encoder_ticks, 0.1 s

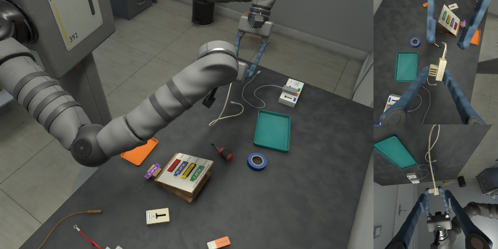R joints 63 17 -45 86 -121 96 -64, 580 69 270, 0 77 -64, -100 0 0, 50. L joints 67 36 -49 87 -130 117 96, 590 148 220, 0 -47 -88, -100 0 0, 34. Camera 712 -576 792, -26 59 -77, 91 41 1
2767,2242,1538,3029,666,3141,1322,50,2812,2458,1489,3036,572,3382,3135,34

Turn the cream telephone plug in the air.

2753,2230,1546,3032,648,3138,1326,36,2812,2458,1489,3036,572,3382,3135,0
